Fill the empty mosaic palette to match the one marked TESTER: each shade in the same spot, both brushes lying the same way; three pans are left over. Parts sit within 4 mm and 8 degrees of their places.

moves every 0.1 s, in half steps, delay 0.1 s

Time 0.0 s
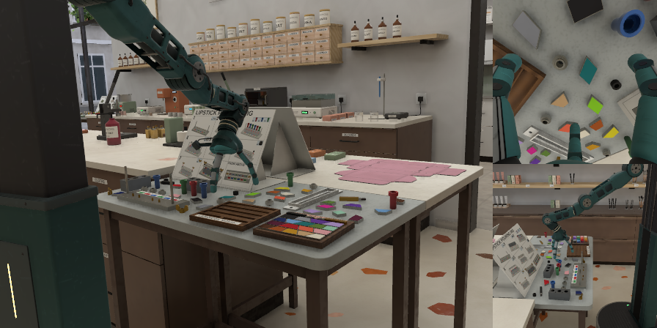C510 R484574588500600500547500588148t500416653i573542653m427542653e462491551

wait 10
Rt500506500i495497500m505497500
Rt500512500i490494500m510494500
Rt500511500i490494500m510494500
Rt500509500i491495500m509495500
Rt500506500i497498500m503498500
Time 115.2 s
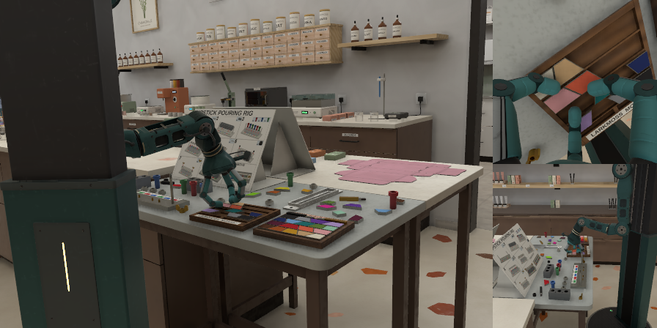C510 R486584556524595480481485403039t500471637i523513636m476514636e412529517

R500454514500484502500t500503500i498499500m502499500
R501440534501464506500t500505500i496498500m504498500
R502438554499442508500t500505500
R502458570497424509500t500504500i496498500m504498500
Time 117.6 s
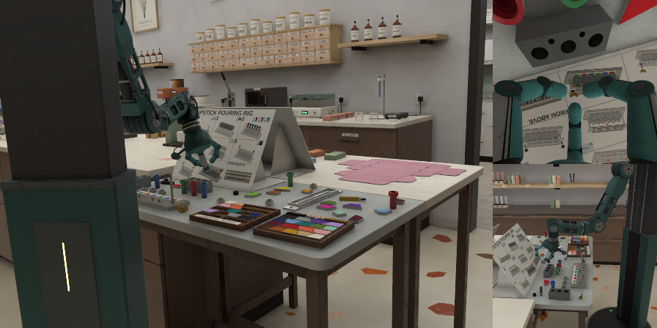C510 R462570637518586547467460586024t500480636i517510637m482510636e428517563

R440498547470412490500
R438498544479412493500
R435498540489410496500
R433500538500410498500
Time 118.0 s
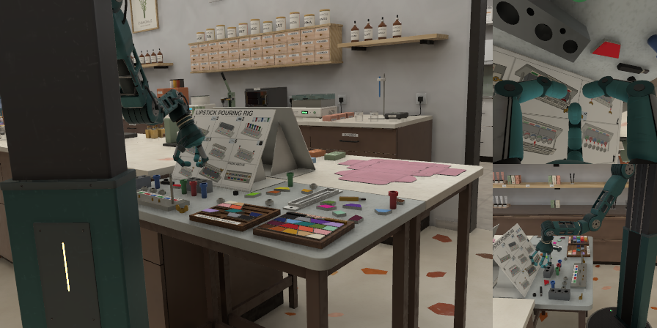C510 R448570647497594534417478552024t500480636i517510637m482510636e425513571

R431500539508410499500
R429504537512410500500
R431510537512412502500
R436536534513420504500
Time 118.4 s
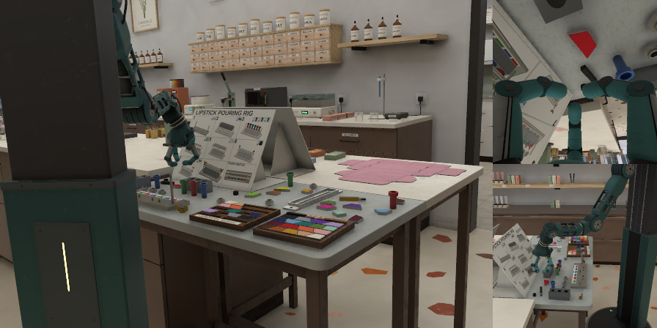C510 R434570654478593530402479495024t500480636i517510637m482510636e423514570

R444560531511432504500
R462566520507454505500
R481554511505478503500
R494530501502492502500
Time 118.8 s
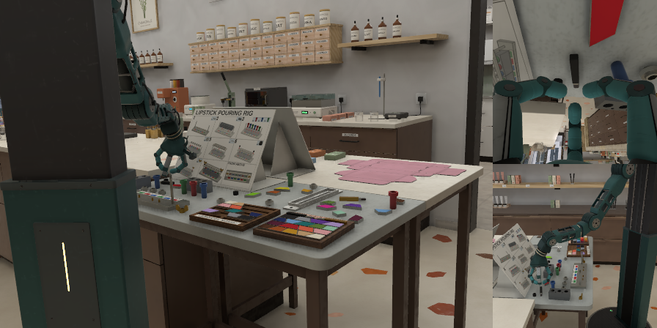C510 R422582660462590520419478446024t500480636i517510637m482510636e423509576

R498510498
hold
hold
R500508500500502500500
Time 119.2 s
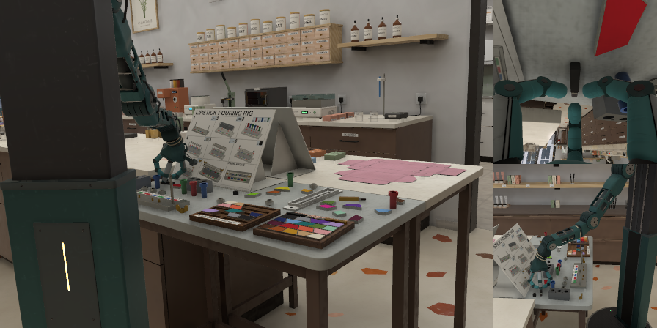C510 R421585660461590520420478444024t500480636i517510637m482510636e423509576

R500514500500504500500
R500516500
R502514500
hold
